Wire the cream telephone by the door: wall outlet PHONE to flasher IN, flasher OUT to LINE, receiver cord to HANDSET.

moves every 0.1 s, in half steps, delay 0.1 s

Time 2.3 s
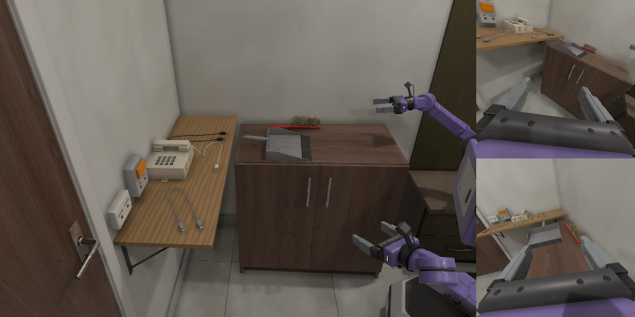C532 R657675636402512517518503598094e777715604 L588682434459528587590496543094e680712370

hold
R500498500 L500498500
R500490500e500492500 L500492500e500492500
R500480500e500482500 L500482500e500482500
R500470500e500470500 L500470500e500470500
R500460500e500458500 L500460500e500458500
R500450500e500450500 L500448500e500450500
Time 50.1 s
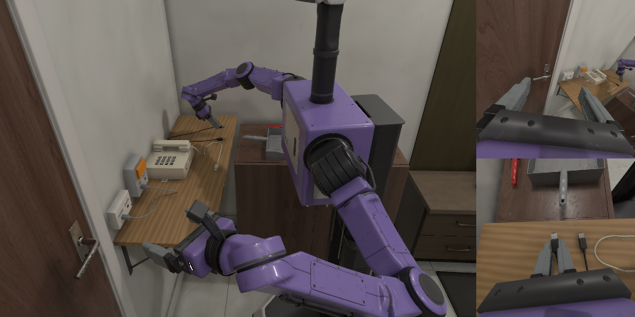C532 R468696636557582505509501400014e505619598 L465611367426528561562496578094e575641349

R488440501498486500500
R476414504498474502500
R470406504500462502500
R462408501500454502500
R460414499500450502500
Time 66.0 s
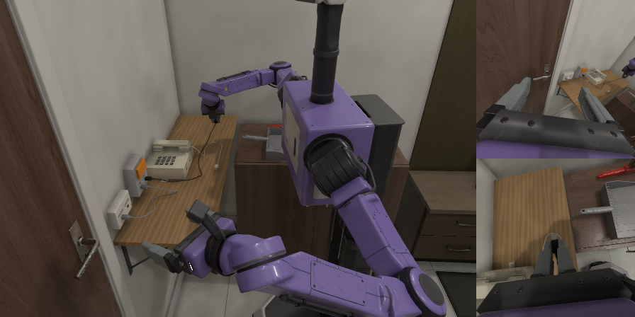C532 R468668596501583556600500499014e540621609 L465611367426528561562496578094e575641349

R471448386500448500500
R468458382500450500500
R466470378500448500500
R464478375498450500500
R463490373498448500500
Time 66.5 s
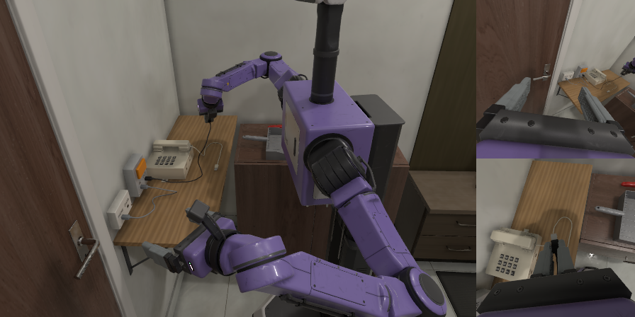C532 R462657574482582554594500533014e528610607 L465611367426528561562496578094e575641349

R463498371498448498500
R461508371498448498500
R461520373496448500500
R464536379496448500500
R467556388496448500500
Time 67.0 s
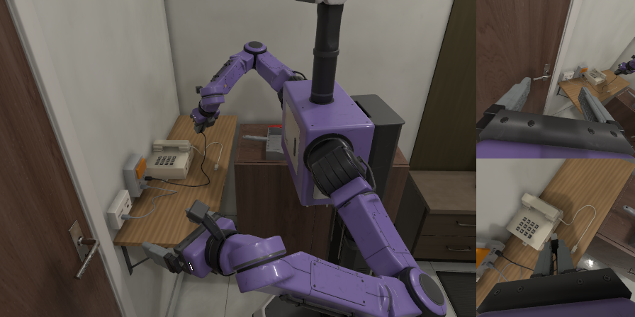C532 R455656549465582545577499563014e511598599 L465611367426528561562496578094e575641349

R475580412498448500500
R481602439498448500500
R490616473498448500500
R496622502498448500500
R502620528498448500500
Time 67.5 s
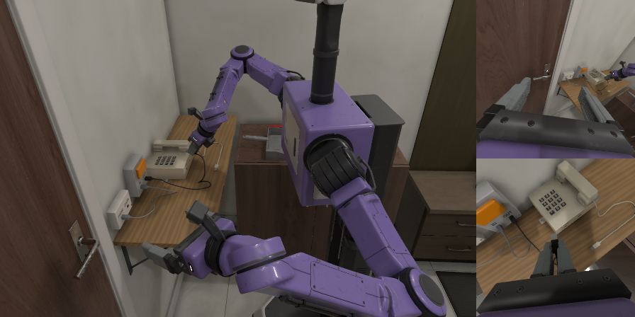C532 R450672532452583530551499586014e501602593 L465611366426528561562496578094e575641349

R506614546498448500500
R507602562498450500500
R508588570498454500500
R508570572500464500500
R509552565500476500500
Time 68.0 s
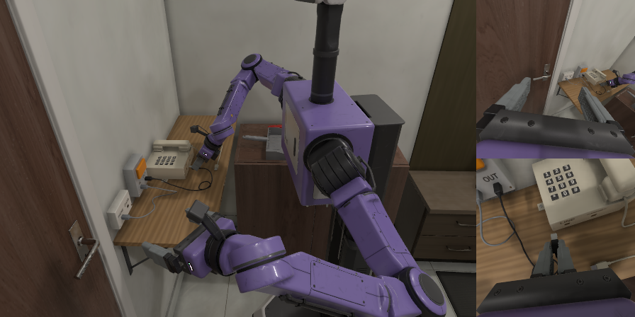C532 R450694541445583511519500598014e515613603 L465611367426528561562496578094e575641349

R508530546
hold
hold
R500502502
hold
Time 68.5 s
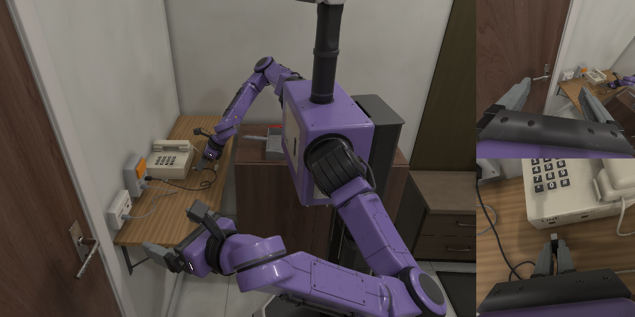C532 R451700549444583505508500600014e526617607 L465611367426528561562496578094e575641349

hold
hold
R490500501
R480500502500498500500
R472498502
R472498502
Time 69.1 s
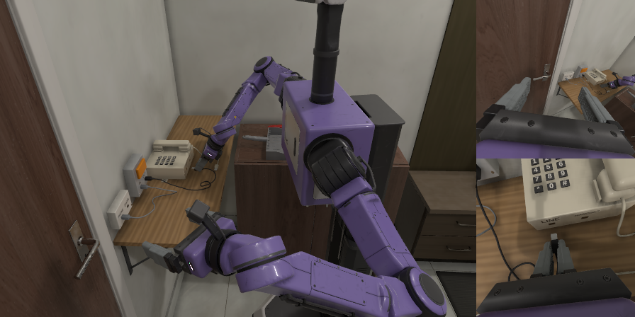C532 R450700550444583505508500600014e525617607 L465611367426528561562496578094e575641349

R476498502
R480500502
R484500501
R486500501
R486500501
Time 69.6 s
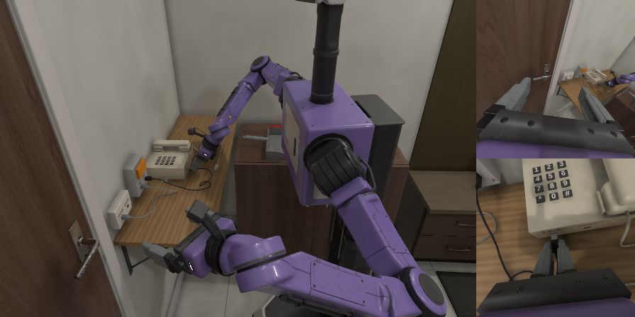C532 R445700550444583505507500600014e522616606 L465611367426528561562496578094e575641349

R486500501
hold
R490500501
hold
hold
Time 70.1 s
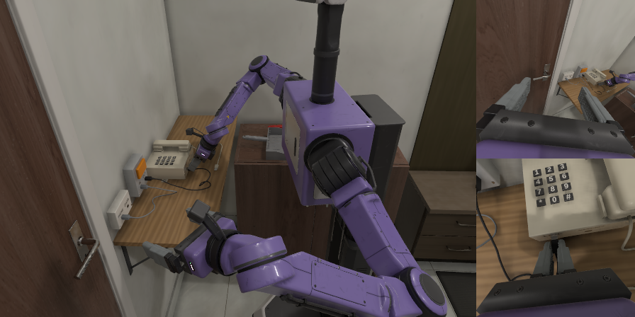C532 R443700550445583505508500600014e520615605 L465611367426528561562496578094e575641349

R488500501
R478500502
R472500502
R468500503
R468500505
R478500504
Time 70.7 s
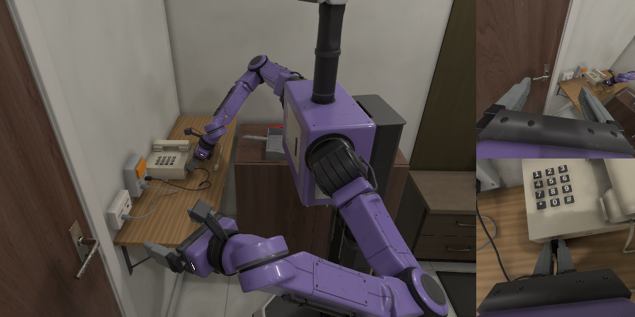C532 R442700550445584505508500600014e518615605 L466611367426528561562496578094e575641349

R488500503
R496500502
R502500502
R504500500
hold
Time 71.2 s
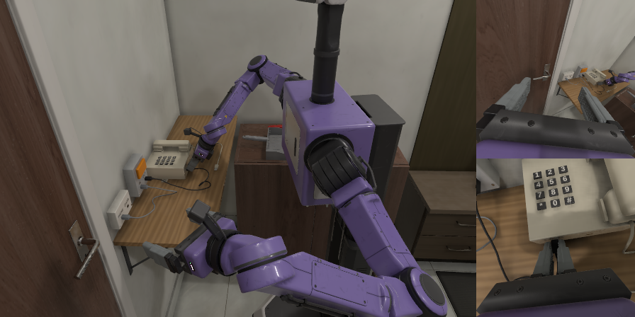C532 R442700550445583504507500600014e519615605 L465611367426528561562496578094e575641349

hold
hold
R502498500498500500518
hold
hold
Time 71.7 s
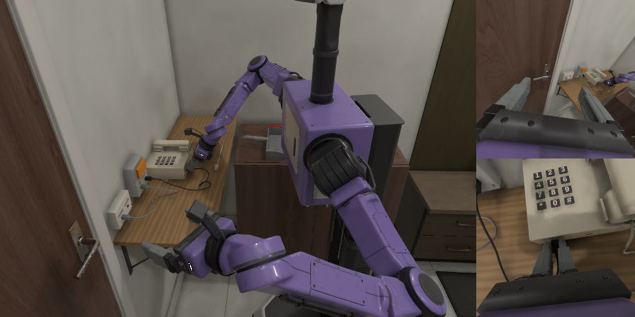C532 R442700550444583504507500600031e519615605 L465611367426528561562496578094e575641349

R500500500500500500500
R502498500
R518478501
R536456501500498500500
R543450505500486500500
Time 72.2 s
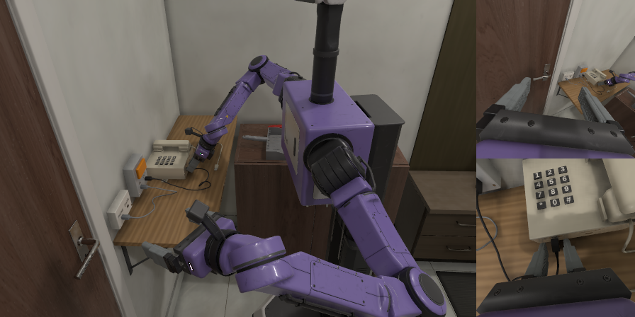C532 R443700550444583504507500600032e521615606 L465611367426528561562496578094e575641349

R541458505500472500500
R531470506500458500500
R527480506500452500500
R521484508500450500500e583524505
R523486510500450500500
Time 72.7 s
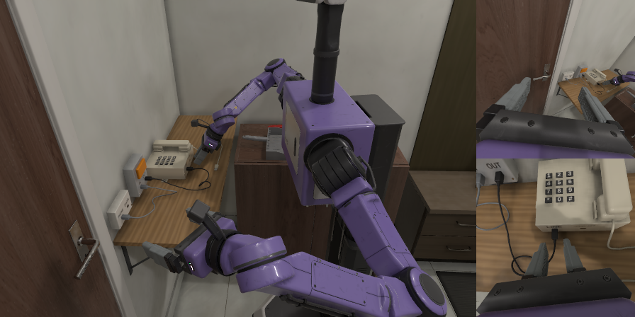C532 R450692551445583494489500599032e539620609 L465611367426528561562496578094e575641349

R523486512500450500500
R523488514500450500500
R521488514500450500500
R521492516500450500500
R521492516500450500500
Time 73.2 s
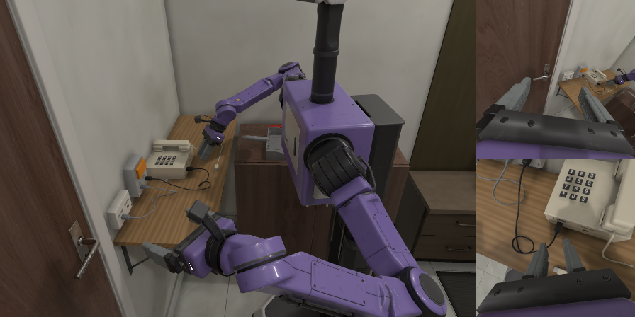C532 R455689554450583476456500590032e552624609 L465611367426528561562496578094e575641349

R524494518500450500500
R524494520500450500500
R524494520498448500500
R522496520498448500500
R522498520500448500500
